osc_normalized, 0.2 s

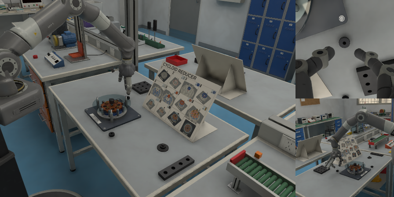R 702 -130 73, -1 1 -100, 72 69 0, 39, tips 0 -32 175, 30 122 159, 0 30 178, -30 123 158. Base. Camera -371 -853 722, 77 41 -48, 48 -88 2

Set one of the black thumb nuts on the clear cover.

[0.001, 0.000, -0.018, -0.001, 0.002, 0.008, 0.49, 0.000, 0.000, 0.000, 0.000, 0.000, 0.000, 0.000, 0.000, 0.000, 0.000, 0.000, 0.000, 0.000, 0.000, 0.000]
